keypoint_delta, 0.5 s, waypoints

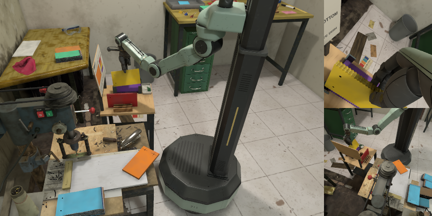R -250 887 1578, 13 94 -32, -7 33 94, 7, tips 19 43 148, 31 69 150, 8 70 150, -13 52 68. Base. Camera 1561, 2 62 79, 100 -3 0

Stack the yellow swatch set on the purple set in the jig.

R521521499479504503479499488t502520493i498489496m498489495r500500500 B500500500
